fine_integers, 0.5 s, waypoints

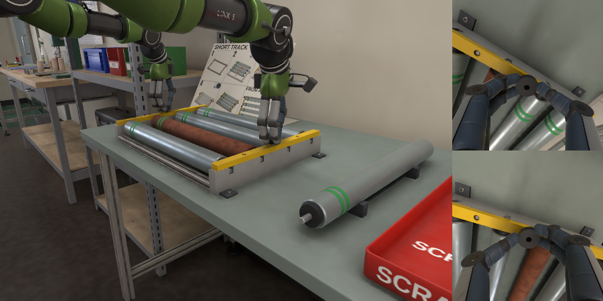R 528 -130 904, 0 0 -100, -92 -40 0, 23, tips 0 -21 143, 12 18 145, -12 21 146. L 529 341 904, 0 0 -100, 89 45 0, 24, tips 0 21 144, 12 -19 146, -12 -20 146. Base. Camera 16 -572 1111, 61 72 -34, 76 -65 -3
52814,-12950,90382,26273,-17178,-3,2308,0,-2052,14321,1151,1787,14508,-1152,2147,14602,52943,34132,90393,16448,26745,-36,2370,0,2120,14394,1152,-1928,14579,-1152,-1992,14564,0,0,0

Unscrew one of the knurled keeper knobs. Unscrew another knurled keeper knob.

52620,-12884,90410,30066,-8875,-133,808,0,580,13068,1151,-375,13627,-1152,-557,13499,52849,34116,90507,8052,30360,-52,928,0,-479,13192,1151,272,13681,-1151,118,13763,27,2,6
